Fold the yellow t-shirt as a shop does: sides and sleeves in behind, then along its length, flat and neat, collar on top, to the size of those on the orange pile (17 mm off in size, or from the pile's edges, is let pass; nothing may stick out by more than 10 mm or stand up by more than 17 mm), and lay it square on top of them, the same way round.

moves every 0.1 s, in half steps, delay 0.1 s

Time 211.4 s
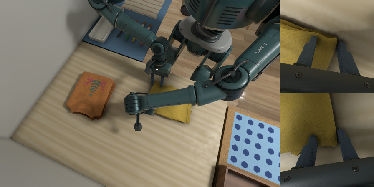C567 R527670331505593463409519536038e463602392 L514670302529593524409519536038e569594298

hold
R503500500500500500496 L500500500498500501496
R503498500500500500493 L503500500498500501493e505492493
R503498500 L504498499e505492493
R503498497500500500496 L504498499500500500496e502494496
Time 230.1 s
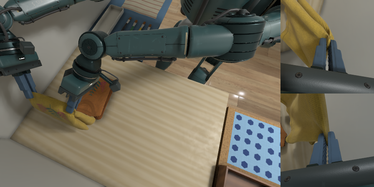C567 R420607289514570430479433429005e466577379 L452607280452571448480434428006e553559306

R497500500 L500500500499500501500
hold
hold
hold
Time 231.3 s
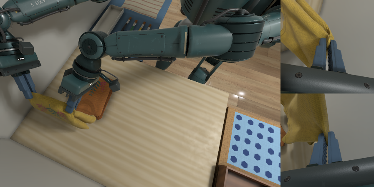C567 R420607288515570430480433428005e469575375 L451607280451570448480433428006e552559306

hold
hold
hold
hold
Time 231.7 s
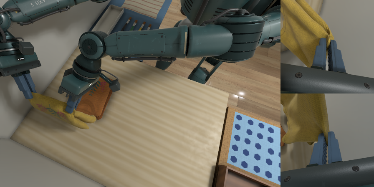C567 R420607288515570430480433428005e469575375 L451607280451570448480433428006e552559306

hold
hold
hold
hold
R499506499497500503500 L499506496497500500500
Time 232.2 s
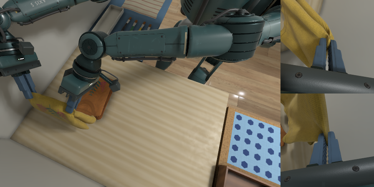C567 R420607288515570430480433428005e469575375 L451607280451570448480433428006e552559306

R497514494494500503500 L496512493494500500500
R494524494492500503500 L496522493490500501500
R499528493489498503500 L496526493489500503500
R499532499492498503500 L500530497492500503500e497516494
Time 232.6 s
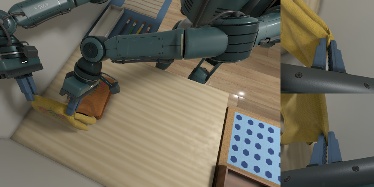C567 R419611287513567427481430431005e466579379 L451611279451567444480429432006e552560307

R500532503494500503500 L500532503e499518493
R503530508 L503532508499500501500e499518493
R506530514 L504530513e500520492
R506528520501498499500 L504526518e500516494
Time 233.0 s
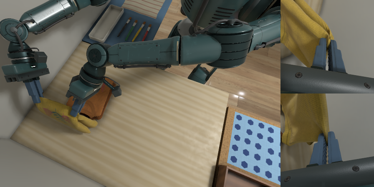C567 R419616288513565425482427434005e462586385 L451616279450565443481427434006e551564305

R506526523 L507524521503500500500
R507524524504500499500 L508524525504500499500
R507524527 L508522525504500499500
R507522527503500500500 L507524527504500499500
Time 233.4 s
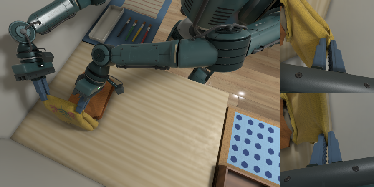C567 R421623293513567427482429432005e460590392 L452622284450566444481429433006e551566304

R507524527 L506524525
R508522525503498500500 L506524525501498499500
R508522525504498499500 L508522525503498500500
R507522524 L508522525503500500500
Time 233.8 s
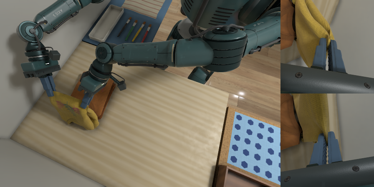C567 R422627298513568428482430431005e458593400 L453627289451568445480430431006e550567305

R507522524501500499500 L507522524503500500500
R508522525501500499500 L506524525504500499500
R507522527503500500500 L506522525e499516499
R508524525503500500500 L507522527e499524496
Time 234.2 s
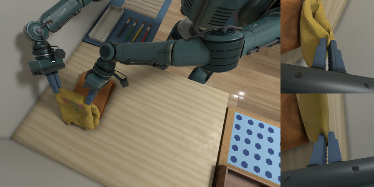C567 R424632304514569429481432430005e456595406 L455632295452569447480432429006e550569306

R507522524503500500500 L508522525501500499500
R506522525504500499500 L507522524503500500500
R507522527 L508522525503500500500
R508522525501498499500 L508522525503500500500
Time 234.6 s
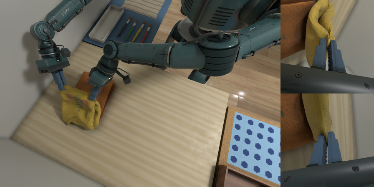C567 R425637309514571431480433428005e456597411 L457637301452570448480433428006e550572305

R508522525501498499500 L506522525503500500500
R507520527503500500500 L506522525503500497500
R507520527503500500500 L507522527
R507522527503500500500 L508520525503500500500
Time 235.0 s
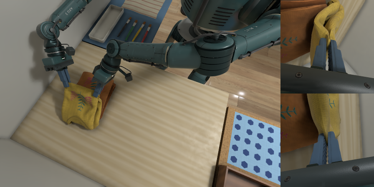C567 R427642315515572432480435427005e456599417 L458642306452572449479435427006e549574307

R508522525504500499500 L508522525503500500500e499516501
R508522525 L507522527503500500500e499528499
R507520527 L507520530503500500500e497528500
R507520527501498499500 L507520527503500500500e499514504
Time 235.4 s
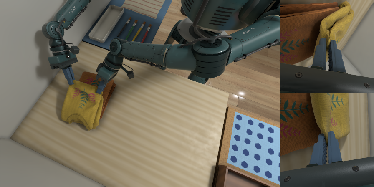C567 R428646321515573433480436426005e456600422 L460646312452573451479436426006e548578307

R508522528504498499500 L507520527504500499500e494512508
R507518527 L507518527
R508520528503500500500 L508520528
R508520528504500499500 L507520527503500500500
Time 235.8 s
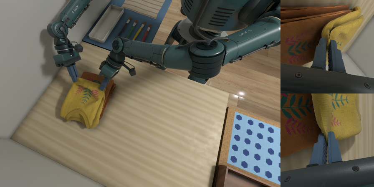C567 R430650326516574435480438424005e456601427 L461650317453574452479438425006e547581309

R508518528 L507520527504500499500
R508518528 L508520528e500518506
R508518528501500499500 L508518528503500500500e499530504
R507516524504500499500 L508516525504500499500e500524503
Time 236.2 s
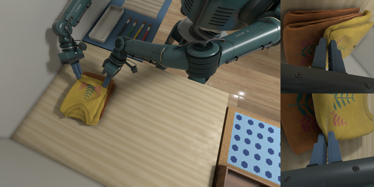C567 R431654332516575436480439423005e457601433 L463654323453575454478439424006e547584311

R507514521 L506514520
R504508516503500500500 L504508516
R503506511 L503506511
L503504506503500500500
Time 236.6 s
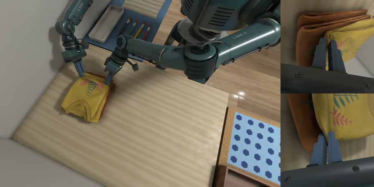C567 R433657336516576437479441422005e458601436 L464657328454576455478441423006e546587312

R500502503
hold
hold
R500502503 L500502503
R503504506 L501504504
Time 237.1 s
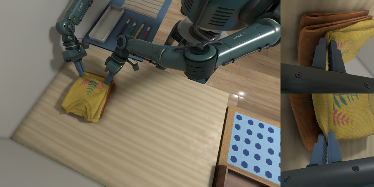C567 R433657337516576437479441422005e458601437 L464657328454577456478442422006e546588312

R503506508 L503506508
R503506511503500500500 L504506513
R503508514 L503508514
R503508514 L503508514500498500500
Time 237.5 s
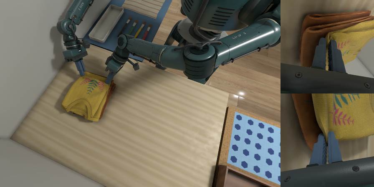C567 R433658338516576438479441422005e458601438 L465658329454577456478441422006e546588312

R504508513 L503508514
R504508510 L503508511
R503508508 L503508508
R501510507 L503508508
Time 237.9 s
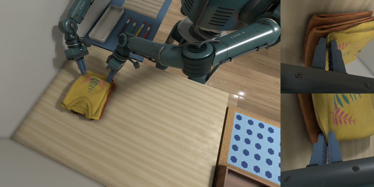C567 R434659341516576437479441422005e459601440 L465659332454576454479441422007e545589314

hold
hold
hold
R501502504504500499510 L500502506503502497505
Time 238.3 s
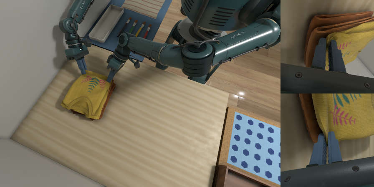C567 R434659341516576437479440423005e459601441 L465659332454576454479440423007e545589314

R500498506506500497518 L499496507504502496517
R500496506 L500494506
R500494500 L499494501
R501496501 L500494500
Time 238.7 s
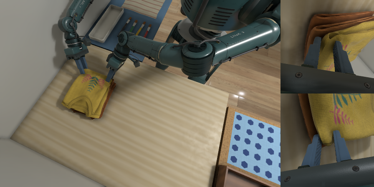C567 R434658342517577439478442421023e459600441 L465658333455577456477442422024e545589314

hold
hold
R500498500
R501494504501500499503 L501496504503500500500
R503488511501500499505 L504490513503500500504
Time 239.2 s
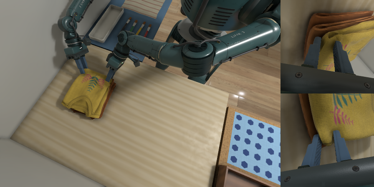C567 R434658342517577439478443421023e459600441 L465658333455577456477442422024e545588314

R504484518504500499500 L506484520504500499500
R506480523507500499500 L506480523507500499500
R503474520508500497500 L507474518510500499500
R498468518513500496500 L511468514513500496500
